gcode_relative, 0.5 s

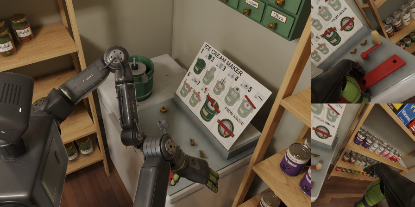R 524 -53 1112, 0 0 -100, 100 0 0, 96, tips 15 -12 123, 21 106 124, 4 106 125, -13 107 122, -28 104 102. L 439 197 881, 0 1 -100, -91 -41 -1, 53, tips 15 -12 125, 21 -80 125, 4 -80 126, -13 -81 122, -28 -84 110. Base. Camera 384 -481 1852, 5 72 -69, 100 -7 0

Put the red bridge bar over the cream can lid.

T1 G91 G1 X-0.4 Y0.0 Z0.2
T2 G91 G1 X0.6 Y0.1 Z-1.7 A0.0 B0.0 C0.0 S36.0
T2 M100 (thumb) 0.1 -5.8 0.0
T2 M100 (index) 0.0 7.4 0.0
T2 M100 (middle) 0.0 9.3 0.0
T2 M100 (ring) 0.0 7.4 0.1
T2 M100 (little) 0.3 6.1 0.0
